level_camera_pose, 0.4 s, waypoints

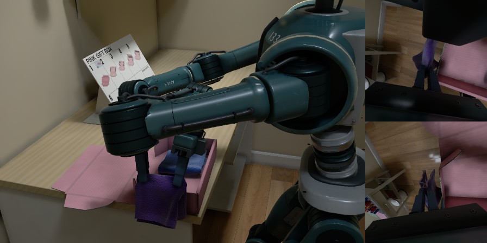R -108 523 764, 9 92 -37, 23 35 91, 8. L -21 524 746, -25 93 -29, 23 34 91, 9. Base. Camera 1441, -1 44 90, 100 2 0
R473631441509592463523535591008 L495631437475593471523534591009 B500500500

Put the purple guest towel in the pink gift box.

R480643469508591460523537590007 L502643464475592469523537590007
